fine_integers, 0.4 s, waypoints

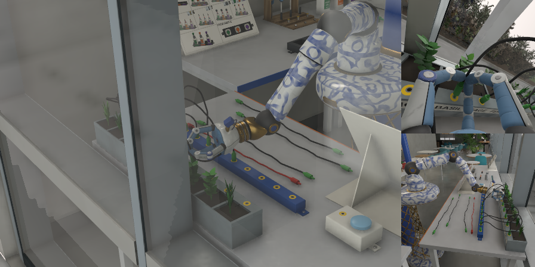R 797 50 136, 97 -23 -11, -22 -97 6, 3, tips 0 -14 133, 1 2 133, -10 6 131. Base. Camera 1644 1354 1013, -50 -73 -47, -81 59 -5
79740,4982,13569,21978,-1901,19534,254,0,-1401,13271,111,202,13307,-975,607,13142,0,0,0

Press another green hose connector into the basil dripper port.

80400,4481,12460,21978,-1884,19531,0,0,-885,13008,-495,-319,12744,-610,301,12902,-17,4,0
